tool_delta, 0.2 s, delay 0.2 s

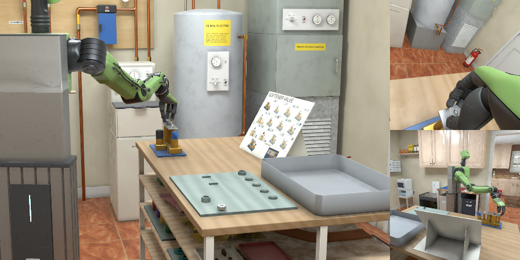R -133 446 2674, -4 100 3, 56 0 83, 16, tips 14 31 124, 25 58 124, 6 67 126, -10 41 58. Base. Camera 1401, 0 18 98, 100 0 0

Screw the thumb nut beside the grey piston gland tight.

R492500501499511518485t508540478i495483492m499474487r500501498 B500500500
